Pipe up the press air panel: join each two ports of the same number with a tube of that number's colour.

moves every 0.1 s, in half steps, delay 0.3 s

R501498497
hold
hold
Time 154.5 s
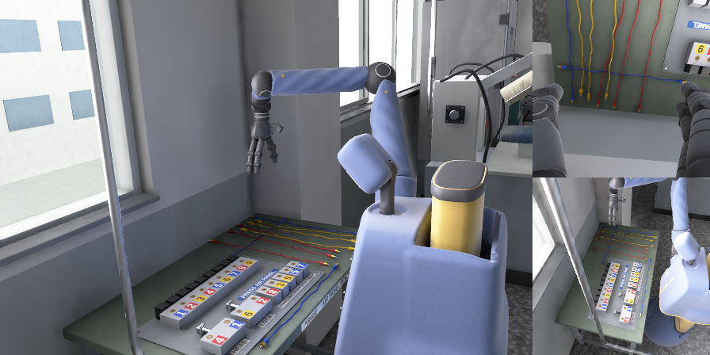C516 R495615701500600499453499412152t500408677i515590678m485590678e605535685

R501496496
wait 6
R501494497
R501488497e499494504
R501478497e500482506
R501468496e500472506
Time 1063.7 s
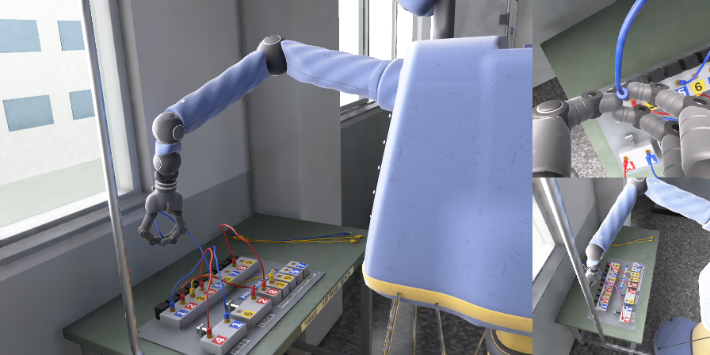C516 R417634572482598510584510554000t500490659i515516663m485499658e512505625

R601446536499480498500e587460559
R614474538499478498500m500488491e596480567
R619496539499478496500e599496568
R621506538499476496500e602506567
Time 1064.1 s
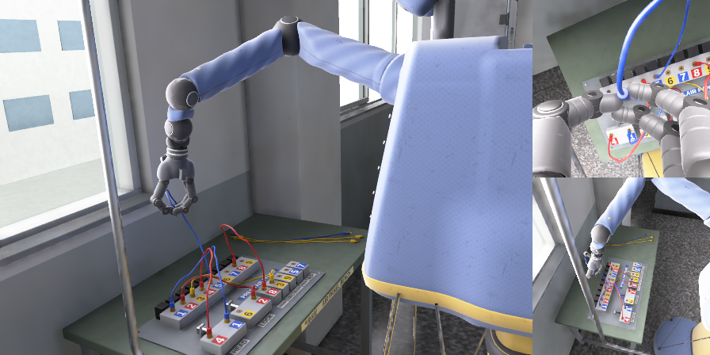C516 R433616579483598507577509563000t500491659i515516663m485499658e529492635

R616506537499476498500e606508565
R619506539499478498500
R621506540501478497500
R619506539501478497500
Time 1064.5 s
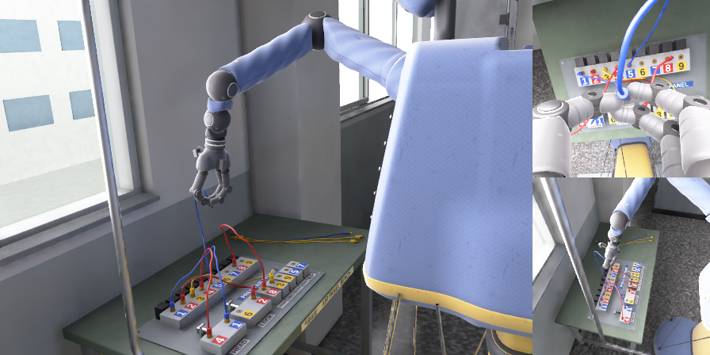C516 R459616588482598504565509576000t500491659i515516663m485499658e553492650

R621506538499476498500e632524549
R619506539499476498500e641528542
R619508539500478500500e643540537
R609520535501480502500e640554534
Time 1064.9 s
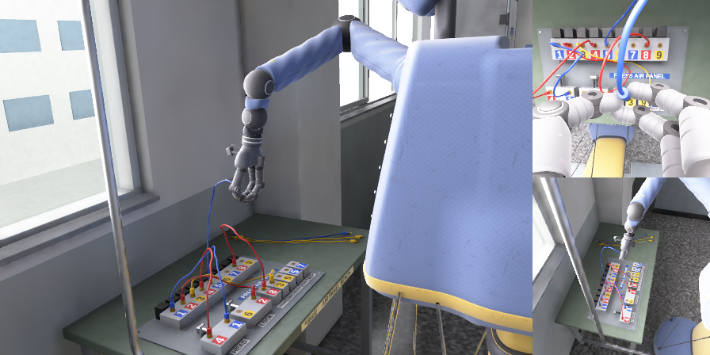C516 R486617598482598501551508586000t500491659i515516663m485499658e580496662

R599534530499482504500e634564526
R585562524500484506500e627582519
R568584517499488511500e619594511
R547602509498494515500t500522483e600596506
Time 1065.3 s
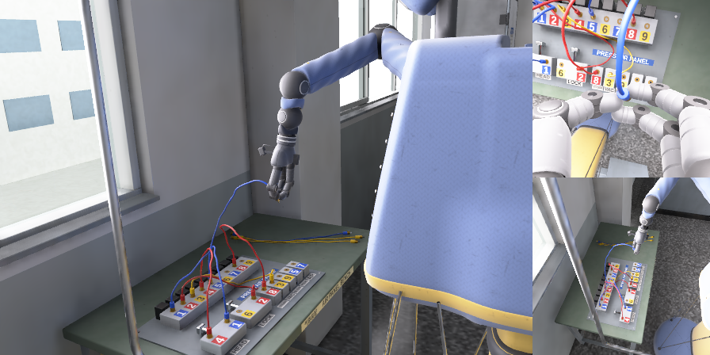C516 R510622607480598498536510593000t500491659i515516663m485499658e611506669

R526606502497498518500m500489491e578586503
R516610497497500518500m500488491e565580499
R510610497500500519500e561574496
R500598500501500523500e551566495
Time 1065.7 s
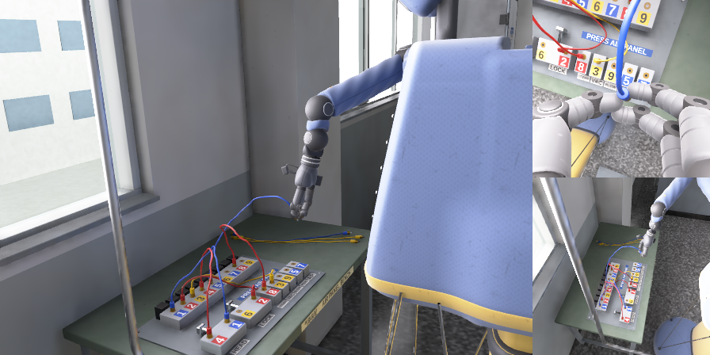C516 R521644609470595494529515595000t500491659i515516663m485499658e631525671

R492600500503502524500
R489576504505502522500
R482542503503500518500e527544494
R488524502e524534495
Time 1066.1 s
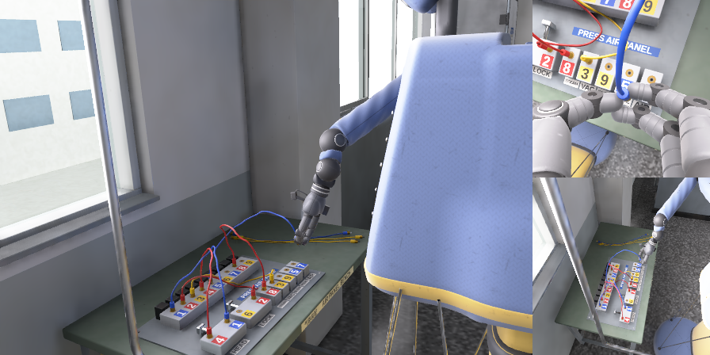C516 R521667609457590495526518595000t500491659i515516663m485499658e638538670

R495504497501500504500e518514497
Re510502497
R501502497501500502500
R499498498t500520484i500475485m500490492
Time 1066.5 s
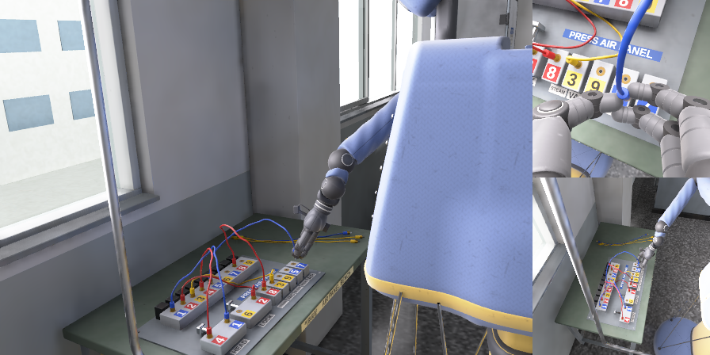C516 R518673610451587496525518595000t500491659i515516663m485499658e640544670

Rt500517487i500478487m500492494
Rt500514490i500481490m500495496
Rt500511493i500484492m500497498
hold
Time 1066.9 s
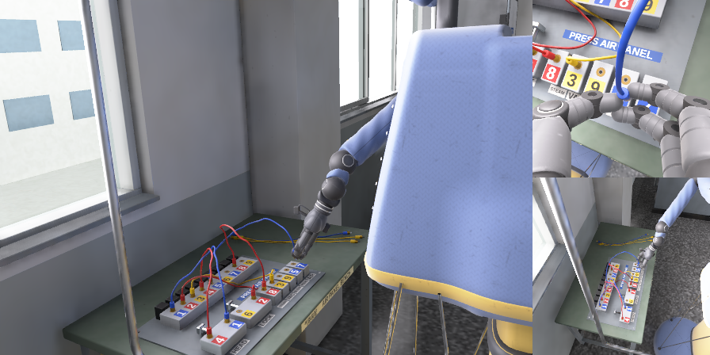C516 R518674610450587496525519595000t500491659i515516663m485499658e641545669

hold
R484506497499506503500
R470516497499510504500
R463522497499510504500
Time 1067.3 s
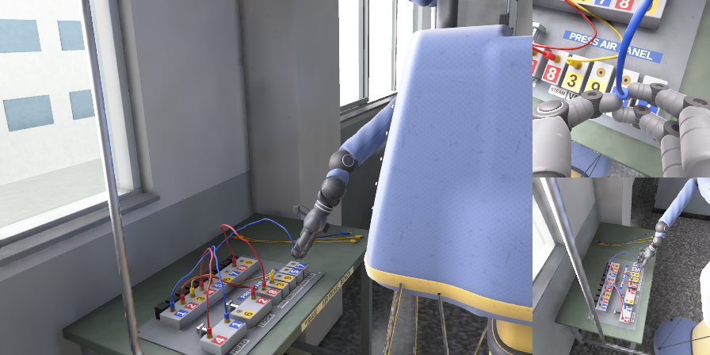C516 R518674610450587496525519595000t500490660i515516663m485499658e641545669

R466524498499510503500
R480520498499506503500t500513492i500483491m500496497
R495516497
R501508497t500512492i500484491m500497497
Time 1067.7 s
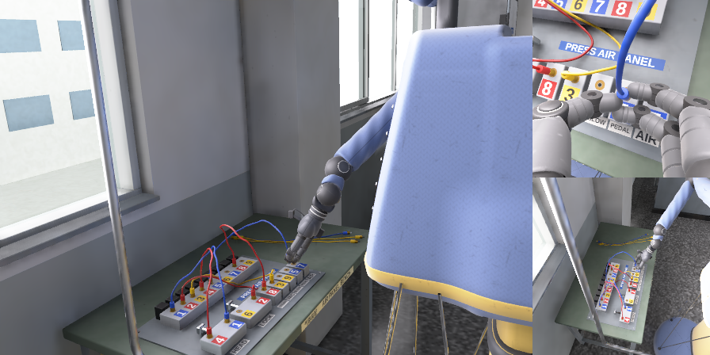C516 R510679610448585499531521593000t500490660i515516663m485499658e631548671

hold
hold
hold
hold
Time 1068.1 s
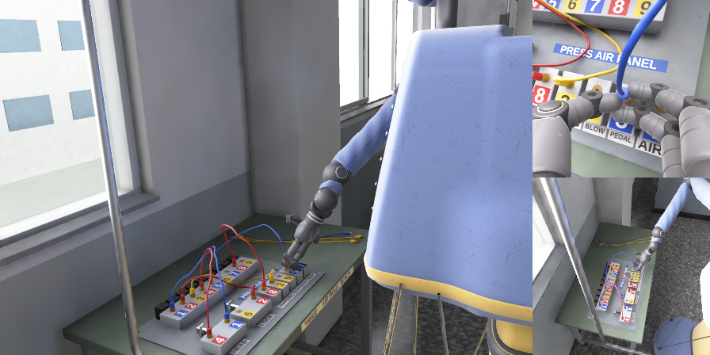C516 R509682610447585499532521592000t500490659i515516663m485500658e630549671

hold
R501496496501502496500
R501498496502502493500
R499500496i500483491m500495497
R499502498501500497500m500496497
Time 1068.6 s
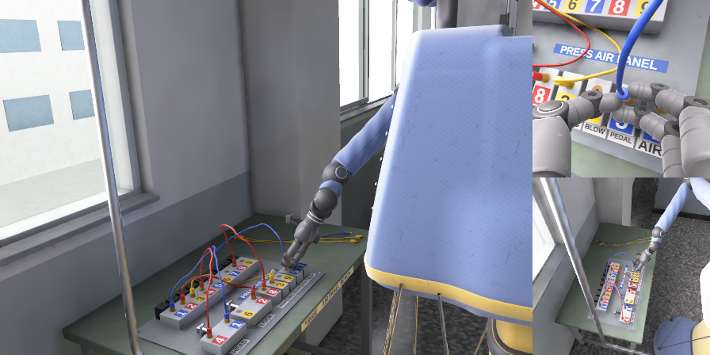C516 R509682610447585499532521592000t500490659i515516663m485500658e629549671

R501504497499500498500
R501502497
R501500497
R501502497
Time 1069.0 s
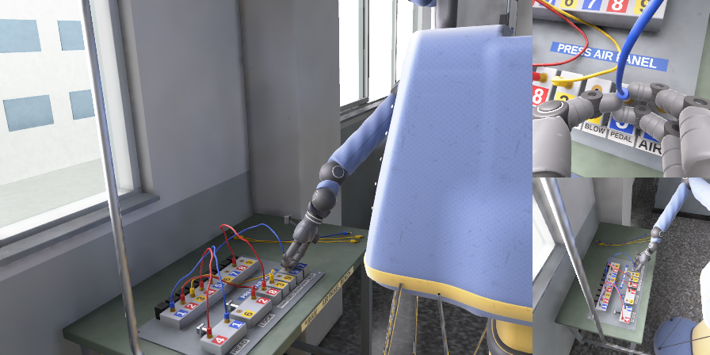C516 R509682610450587500533519592000t500490659i515516663m485500658e627549671

hold
R502502499t500514490i500482490m500495496
Rt500516489i500480489m500493495
R501502497t500518487i500478488m500491494
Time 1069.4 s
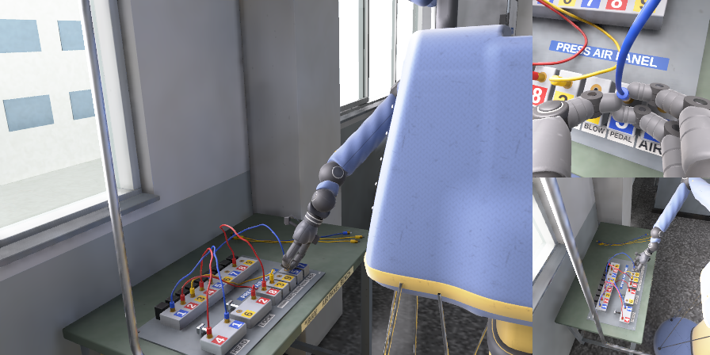C516 R509683610450587500533520592000t500490659i515516663m485500658e627550671

Rt500520485i500476486m500490492
R501502497t500522483i500474485m500488491
Ri500474484m500488491
hold
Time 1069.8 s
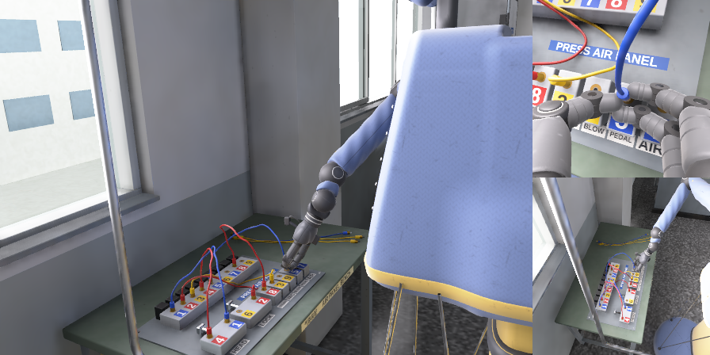C516 R509683610450587500533520592000t500491659i515516663m485499658e627550671

Rt500522483m500488491
hold
R502502499
R502502499501500497500
R504504499501500496500
hold
R506504498501500496500
R506504500501500496500
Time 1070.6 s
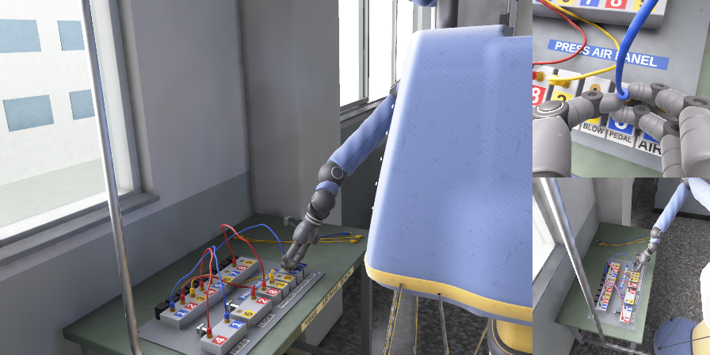C516 R509683610451587500533519592000t500491659i515516663m485499657e625550671

R506504500501500496500
hold
R506504498
hold
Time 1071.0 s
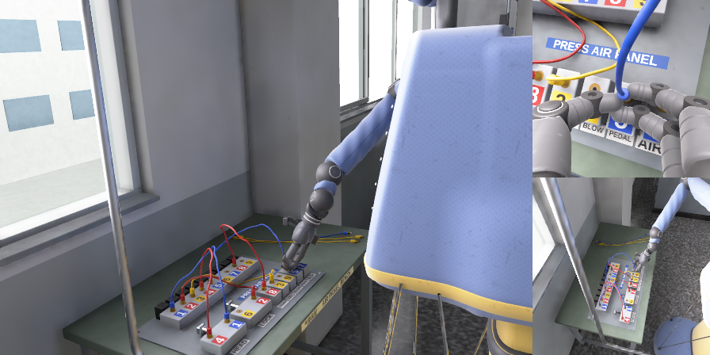C516 R509684610453588500534518592000t500491659i515516663m485498657e624549672

hold
R508506498
R508506498499500496500
R508508500e492496500
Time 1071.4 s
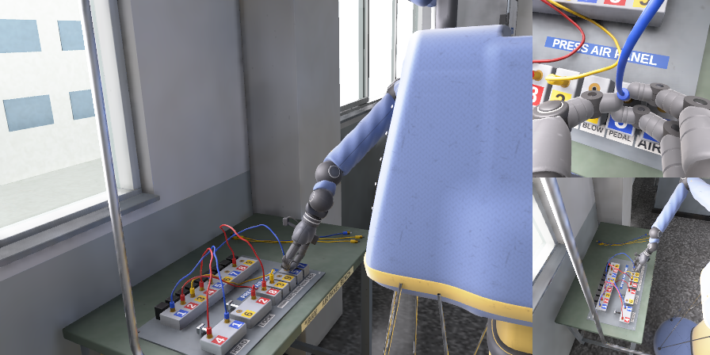C516 R509684610453588500534518592000t500491659i515516663m485498657e624549672

R508508500501502496500e492496500
Re497502499
hold
R508506498
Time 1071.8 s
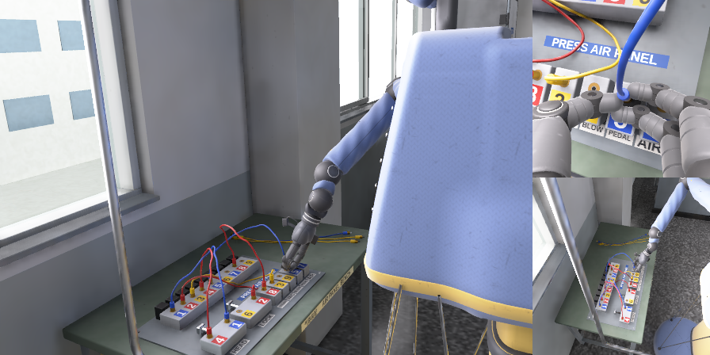C516 R510684610455589500534517592000t500490659i515516663m485498657e622548672

hold
hold
R504502499t500512492i500486493m500494496
R501500497t500501500i500499500m500499500
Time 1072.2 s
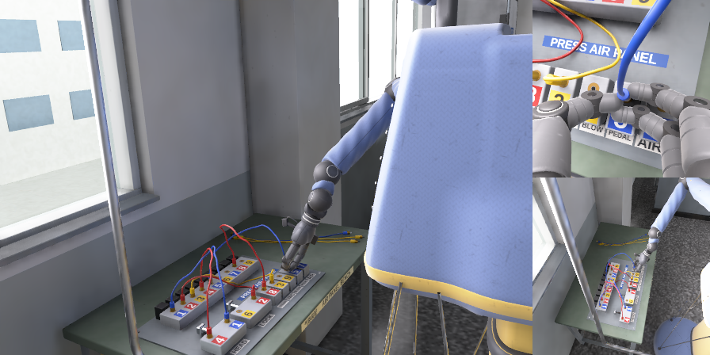C516 R509684610455589500535517592000t500491659i515516663m485498657e622548672

R501498497t500498500i500501500m500501500
Rt500497500i500502500m500503500
Rt500496500i500503500m500504500
R499496496499500496500t500493500i500506499m500513501
R499488496498502488500t500493500i500506498m500516502
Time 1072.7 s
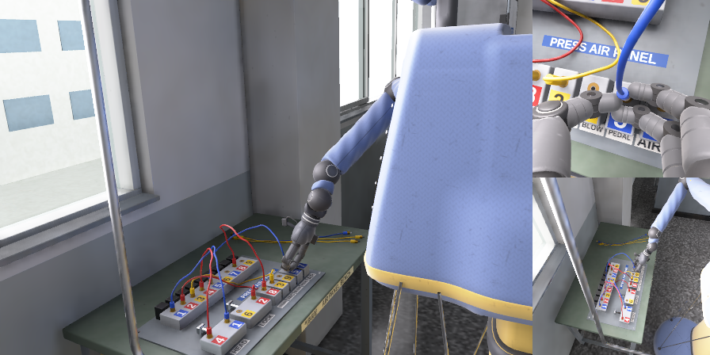C516 R510684610455589500535517592000t500488659i515518663m485499658e621548672

R499480496498506480500i500502498m500513502
R497476499498508473500t500498499i500497498m500508501
R497474499499510469500i500495499m500504501e414464499
R497476499497508471500e418466498
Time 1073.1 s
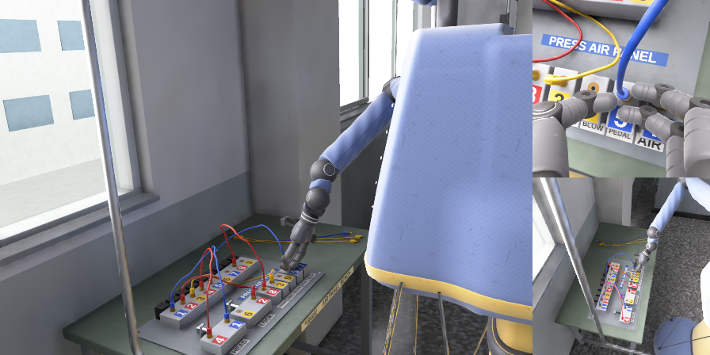C516 R510683610461592500537516592014t500481659i515523662m485512659e615546672

R497480499499506475500
R502488499499504484500
hold
hold
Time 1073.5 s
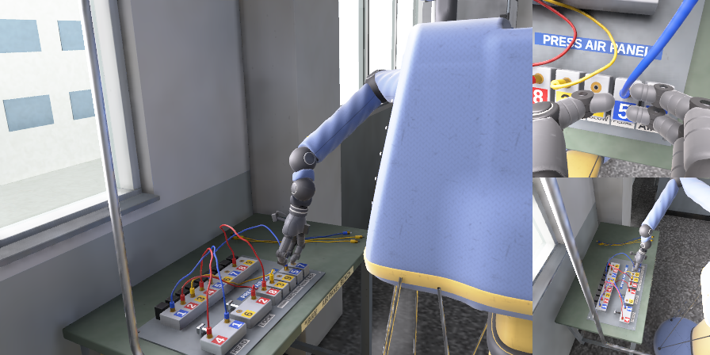C516 R510679610479598500545510589015t500480658i515519660m485518660e599540672

hold
hold
hold
hold
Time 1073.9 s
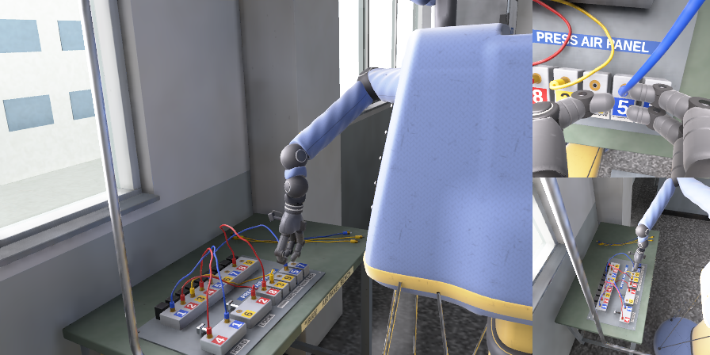C516 R510677610484599500547508588015t500480658i515518660m485518660e597539672

hold
hold
R497494499501500497500t500505500i500495500m500495500
R494494500
Ri500495500m500495500
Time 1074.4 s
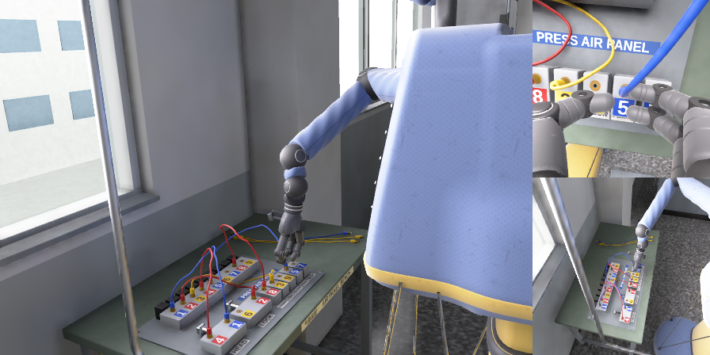C516 R510677610484599500546508588015t500480658i515518660m485518660e597539672

Rt500504500i500495500m500495500
R501498496i500495500m500495500
R503500495t500504500i500494500m500495500
R503504497t500504500i500494500m500495500
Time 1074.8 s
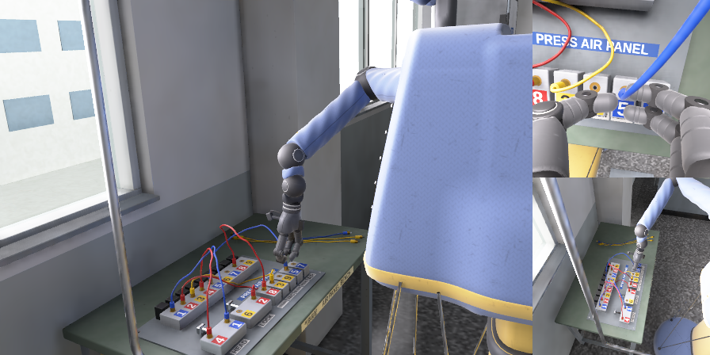C516 R509677611485599500547507588005t500485658i515513660m485513660e595538672

R505508496t500504500i500494500m500495500
R507514496t500501500i500499500m500495500
R507522496t500503498i500497498m500498498
R506526498t500507497i500495498m500496497
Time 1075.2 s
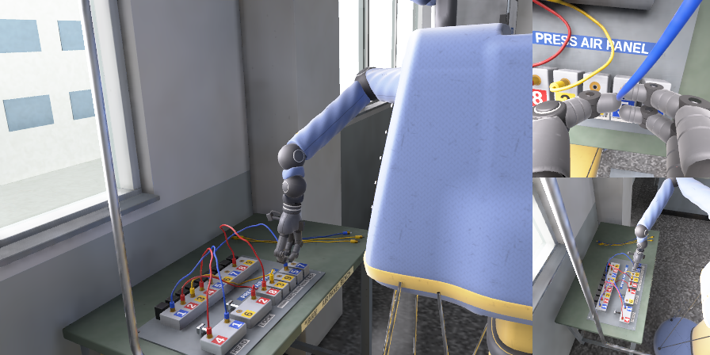C516 R509678611485599500547507588000t500489659i515508660m485507660e595539672

R504530501t500509496i500493498m500495496
R504528499499500498500
R503528497t500508498
R503530497
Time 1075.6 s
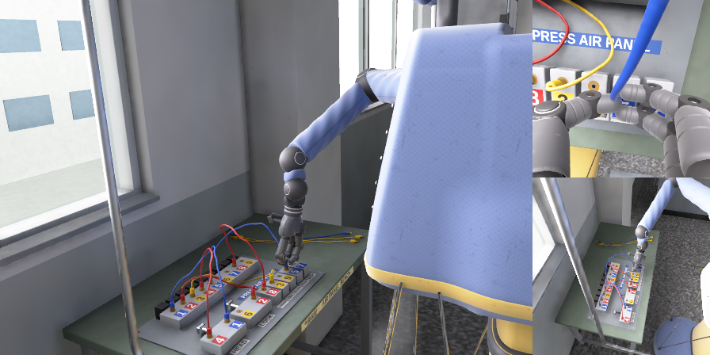C516 R510680610485599500547507588000t500490656i515507657m485503659e595540672

R504530499
hold
Rt500507500
hold
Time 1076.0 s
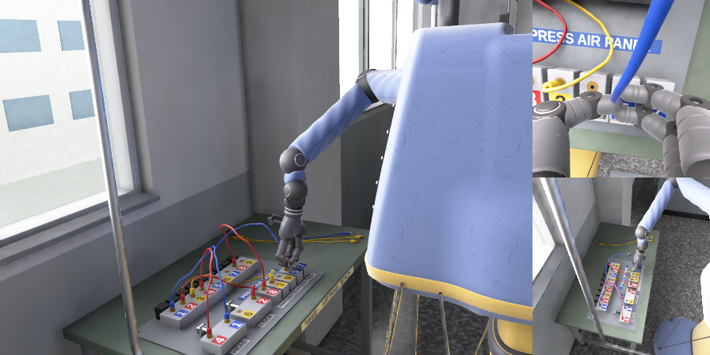C516 R510681610484599501547507588000t500491654i515508655m485502657e595541672

hold
hold
R504510499
R503494497
R503488497e500490500
